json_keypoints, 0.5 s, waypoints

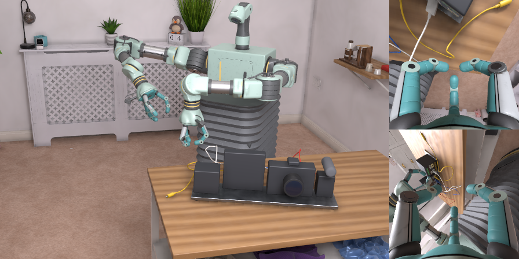R 415 -217 190, 26 70 -67, -93 -2 -38, 56, tips 0 -36 147, 32 18 146, -31 18 147. L 537 -4 139, 0 0 -100, 99 -17 0, 24, tips 0 20 133, 17 -10 132, -17 -10 133. Base. Camera 2039 725 854, -84 -40 -36, -44 90 2
{"right": {"points": [383.7, -300.8, 270.1, 449.8, -216.1, 204.4, 379.2, -217.6, 175.7], "thumb": [0.0, -35.8, 146.6], "index": [31.7, 17.8, 146.3], "middle": [-31.2, 18.3, 146.6]}, "left": {"points": [537.0, -4.4, 259.1, 558.4, -7.9, 139.1, 515.2, -0.6, 139.1], "thumb": [0.0, 20.1, 132.5], "index": [17.3, -9.7, 132.4], "middle": [-17.2, -9.9, 132.6]}, "base": [0.0, 0.0, 0.000]}

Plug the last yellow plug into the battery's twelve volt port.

{"right": {"points": [383.7, -300.0, 270.6, 449.6, -215.3, 204.9, 379.5, -216.8, 176.3], "thumb": [0.0, -35.9, 146.7], "index": [31.4, 17.6, 146.2], "middle": [-31.6, 18.2, 146.2]}, "left": {"points": [530.0, 13.0, 171.8, 551.2, 9.6, 51.7, 508.2, 16.9, 51.8], "thumb": [0.0, 20.0, 132.6], "index": [18.0, -9.5, 132.5], "middle": [-17.1, -9.8, 132.6]}}
